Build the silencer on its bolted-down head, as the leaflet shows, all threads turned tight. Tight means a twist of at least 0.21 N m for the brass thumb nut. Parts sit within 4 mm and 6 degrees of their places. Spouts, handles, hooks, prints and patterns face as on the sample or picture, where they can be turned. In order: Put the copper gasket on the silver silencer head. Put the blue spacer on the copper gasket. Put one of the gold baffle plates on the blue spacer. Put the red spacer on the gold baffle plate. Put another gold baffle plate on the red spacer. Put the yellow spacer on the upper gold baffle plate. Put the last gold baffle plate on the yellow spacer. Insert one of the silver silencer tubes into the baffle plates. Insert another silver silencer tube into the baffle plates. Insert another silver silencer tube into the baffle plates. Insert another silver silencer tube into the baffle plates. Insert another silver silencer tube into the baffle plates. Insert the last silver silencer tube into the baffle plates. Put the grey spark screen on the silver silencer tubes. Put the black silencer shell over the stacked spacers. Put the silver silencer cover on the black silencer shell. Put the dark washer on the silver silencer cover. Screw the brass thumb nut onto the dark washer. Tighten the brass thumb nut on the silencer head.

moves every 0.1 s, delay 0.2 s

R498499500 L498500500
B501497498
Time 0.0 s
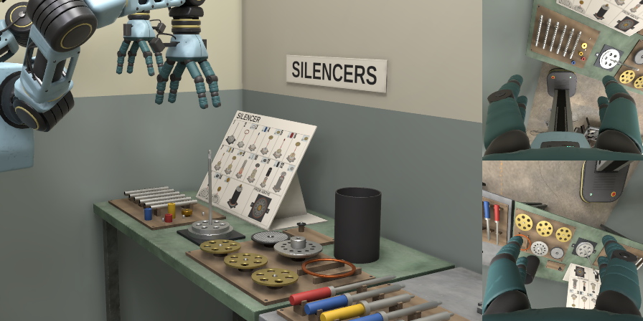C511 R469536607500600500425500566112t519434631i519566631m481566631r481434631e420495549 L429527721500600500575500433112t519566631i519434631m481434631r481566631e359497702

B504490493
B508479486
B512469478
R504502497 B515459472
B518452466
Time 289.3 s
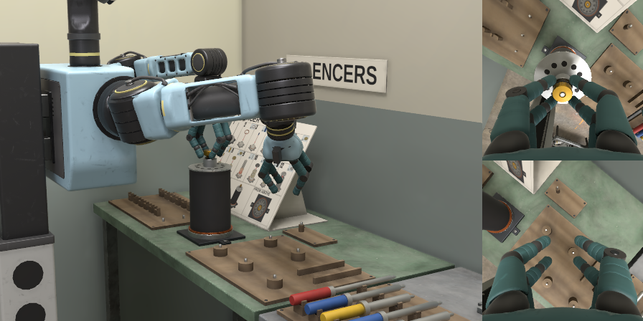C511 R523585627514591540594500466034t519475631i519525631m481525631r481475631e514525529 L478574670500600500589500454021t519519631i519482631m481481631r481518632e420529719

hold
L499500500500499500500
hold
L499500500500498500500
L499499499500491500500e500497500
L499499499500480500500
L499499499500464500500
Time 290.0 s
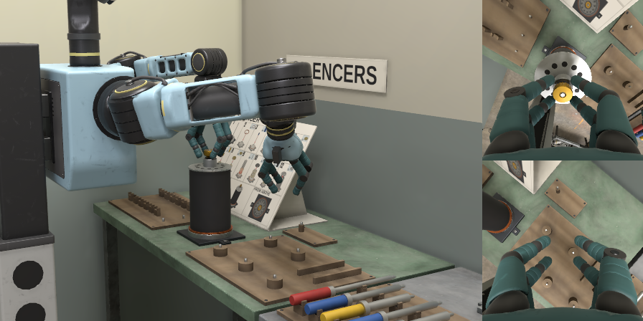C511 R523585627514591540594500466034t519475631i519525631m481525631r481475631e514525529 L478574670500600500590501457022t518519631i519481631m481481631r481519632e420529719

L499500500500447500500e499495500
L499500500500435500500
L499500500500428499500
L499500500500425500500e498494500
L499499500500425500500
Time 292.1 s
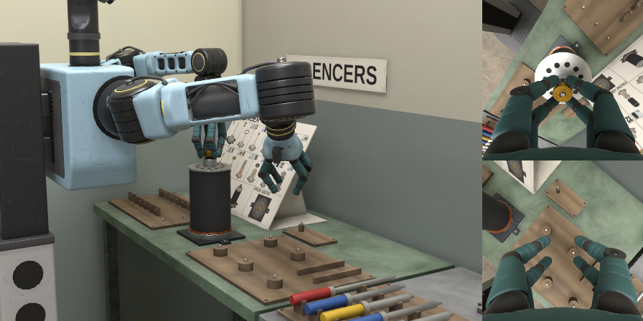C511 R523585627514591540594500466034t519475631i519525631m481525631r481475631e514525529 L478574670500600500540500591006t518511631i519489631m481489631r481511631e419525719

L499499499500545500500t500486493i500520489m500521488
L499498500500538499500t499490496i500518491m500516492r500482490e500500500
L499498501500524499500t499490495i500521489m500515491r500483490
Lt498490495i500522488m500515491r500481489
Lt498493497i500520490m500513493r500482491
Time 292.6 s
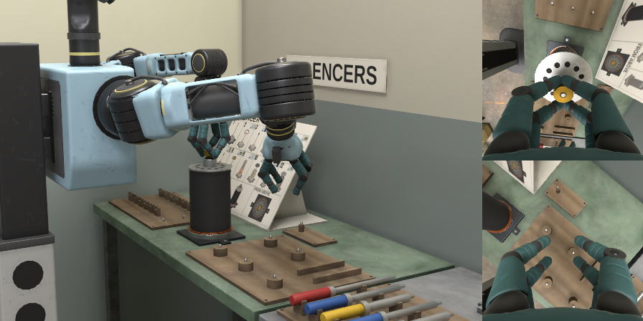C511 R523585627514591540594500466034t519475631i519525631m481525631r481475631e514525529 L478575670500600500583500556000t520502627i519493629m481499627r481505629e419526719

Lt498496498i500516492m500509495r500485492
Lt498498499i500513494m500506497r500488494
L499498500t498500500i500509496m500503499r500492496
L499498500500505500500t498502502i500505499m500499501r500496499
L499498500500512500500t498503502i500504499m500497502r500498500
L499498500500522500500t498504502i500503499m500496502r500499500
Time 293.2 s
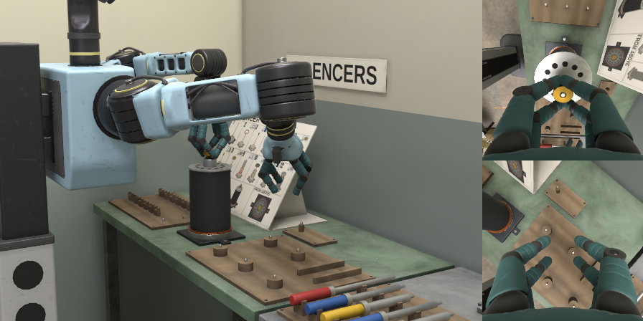C511 R523585627514591540594500466034t519475631i519525631m481525631r481475631e514525529 L478574670500600500584500554000t520503628i519492630m481499628r481506629e419526719

L499499500500532500500i500503499r500499500
L499499500500536500500t498505502i500503499m500494502r500499500
L499499500500534500500t498504502m500495502r500496500
L499499500500525500500m500494502r500495499
L498499501500515500500r500495499
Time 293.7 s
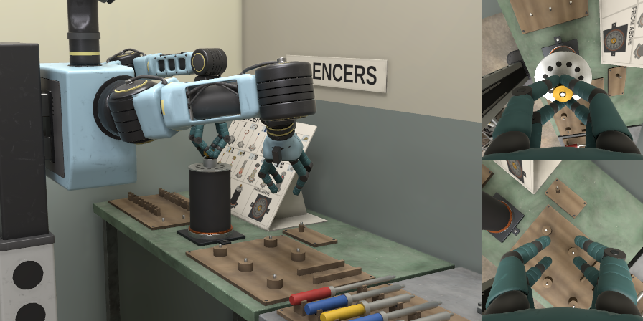C511 R523585627514591540594500466034t519475631i519525631m481525631r481475631e514525529 L478574670499600500599501514001t520505630i519488632m481498628r481510632e420527719

hold
Lt498504501i500503499m500495502r500498498
Lr500498498
Lm500495502
L499500500500501499500r500498499
L499500500500508499500
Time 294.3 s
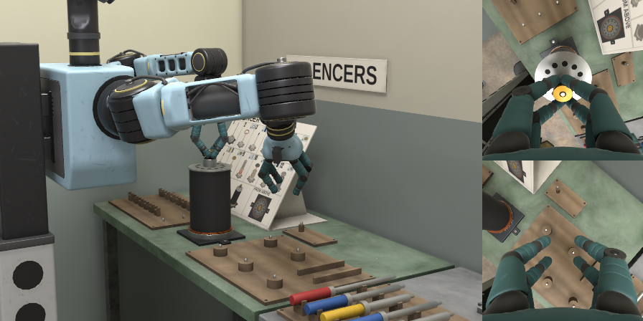C511 R523585627514591540594500466034t519475631i519525631m481525631r481475631e514525529 L478574670499600500600501505000t520505630i519489632m481497629r481510632e420528719

L499499500500516500500
L499499500500528500500e500499500
L499499500500536500500
L499499500500536500500t498503502i500504499m500495503r500495499
L499499500500530500500t498502501r500495499
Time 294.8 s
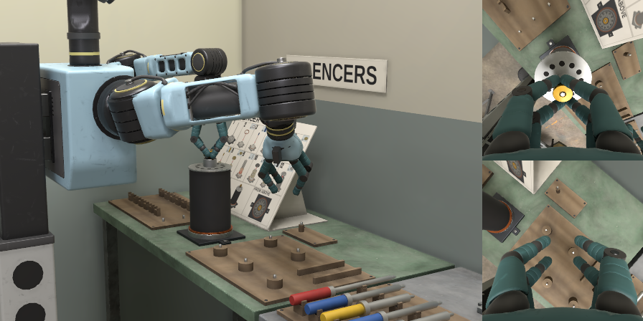C511 R523585627514591540594500466034t519475631i519525631m481525631r481475631e514525529 L478574670500600500598500480000t520505630i519489632m481499628r481510632e420528719

L499500501500519500500
hold
L499500500500504500500
Lt498504501i500504499m500494502r500498499
hold
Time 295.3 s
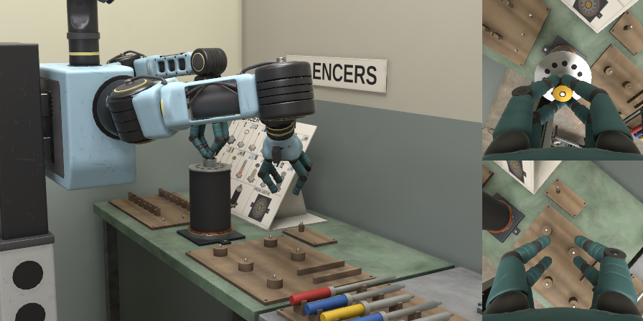C511 R523585627514591540594500466034t519475631i519525631m481525631r481475631e514525529 L478574670500600500589501455001t520505630i519488632m481498629r481510632e420528719

hold
Lt499505501i500502499m500493502r500499499
Lt499510501i500496499m500487502r500505499
Lt499517501i500489499m500480502r500512499
Lt499516501i500488499m500479502r500514499
Li500489499m500483501
Li500494499m500492500
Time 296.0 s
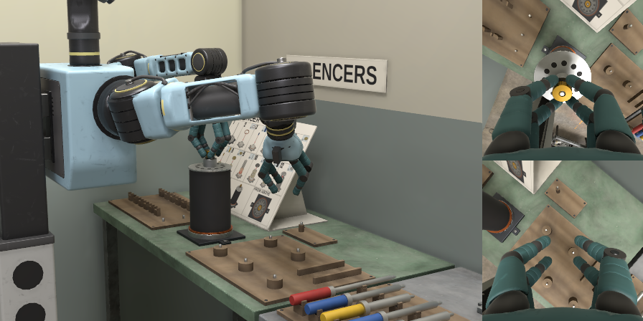C511 R523585627514591540594500466034t519475631i519525631m481525631r481475631e514525529 L478574670500600500589501454019t519518631i519483632m481485631r481517631e420528719

Lm500497500
hold
Lm500501500
hold
L499497500
L499494500
L498485501
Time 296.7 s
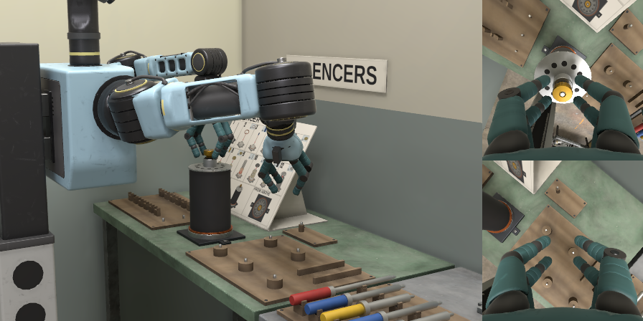C511 R523585627514591540594500466034t519475631i519525631m481525631r481475631e514525529 L478574670500600500589501454034t519525631i519475631m481475631r481525631e420528719

L496473504
L488466514
L477467529e469489510
L470475538
L469484538
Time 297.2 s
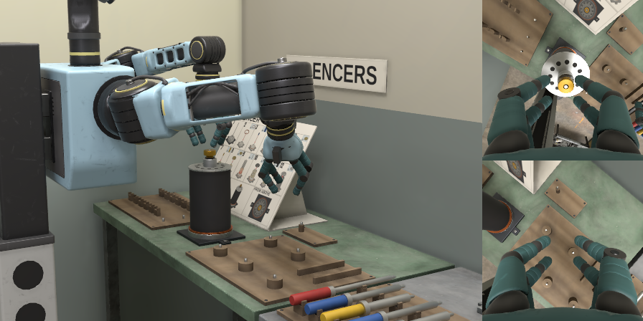C511 R523585627514591540594500466034t519475631i519525631m481525631r481475631e514525529 L475564674500600500589500454034t519525631i519475631m481475631r481525631e416525720

L472490533500500500500
L476493529e470509507
L478494527e482529506
L477494527500498501500e487542506
Re500500501 L482496520e493536503
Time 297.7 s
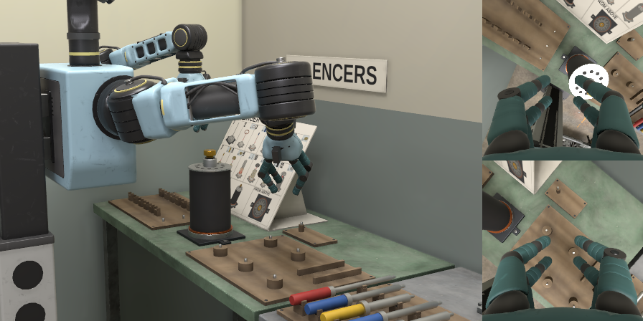C511 R523585627514591540594500466034t519475631i519525631m481525631r481475631e514525529 L464559688501600500589499454034t519525631i519475631m481475631r481525631e401528724

L488498512e496521500
L495499504500499500500
hold
hold
hold
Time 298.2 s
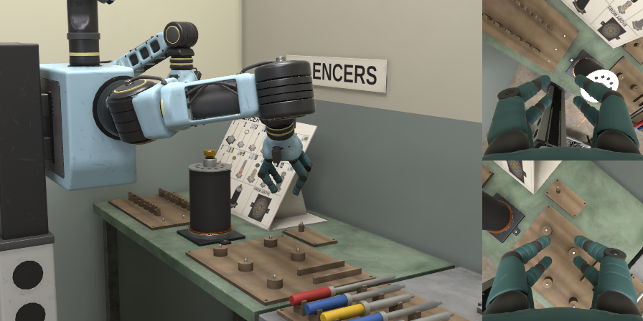C511 R523585627514591540594500466034t519475631i519525631m481525631r481475631e514525529 L460558693500600499590499456034t519525631i519475631m481475631r481525631e399537725

L499500499
hold
hold
hold
L499500499
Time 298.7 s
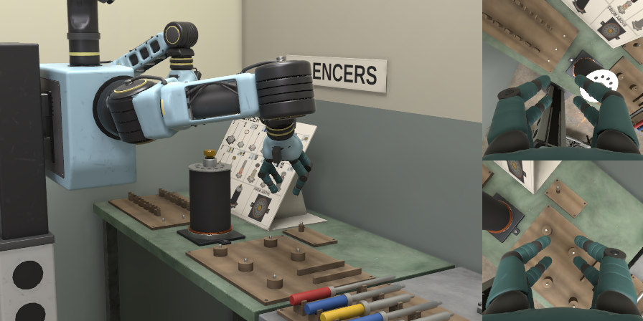C511 R523585627514591540594500466034t519475631i519525631m481525631r481475631e514525529 L460558693500600499590499456034t519525631i519475631m481475631r481525631e399537725

hold
hold
hold
hold
hold
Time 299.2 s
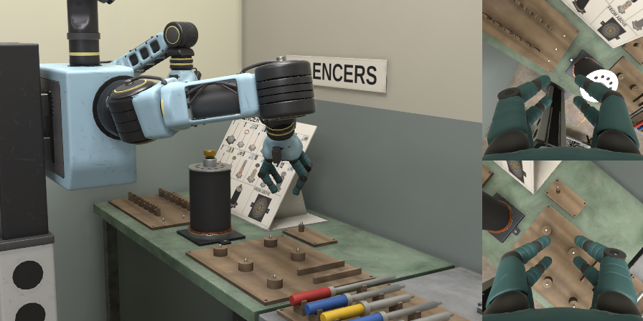C511 R523585627514591540594500466034t519475631i519525631m481525631r481475631e514525529 L460558693500600499590499456034t519525631i519475631m481475631r481525631e399537725

done
